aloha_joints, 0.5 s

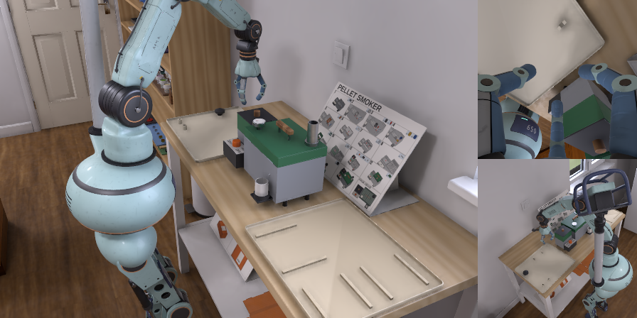R joints -20 24 101 -2 52 96, 469 164 186, 0 0 -100, 26 -97 0, 62, tips 0 -39 147, 34 20 146, -34 19 146. Torso joints 321. Base. Camera -185 -1200 786, 36 79 -50, 91 -41 -1
[-0.341, 0.419, 1.755, -0.034, 0.902, 1.673, 0.44, 0.000, -0.039, 0.147, 0.034, 0.020, 0.146, -0.034, 0.019, 0.146, 0.321, 0.000, 0.000, 0.000]

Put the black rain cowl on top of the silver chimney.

[-0.561, 0.600, 1.580, -0.044, 0.897, 1.463, 0.43, 0.000, -0.039, 0.147, 0.034, 0.020, 0.146, -0.034, 0.019, 0.146, 0.321, 0.000, 0.000, 0.000]
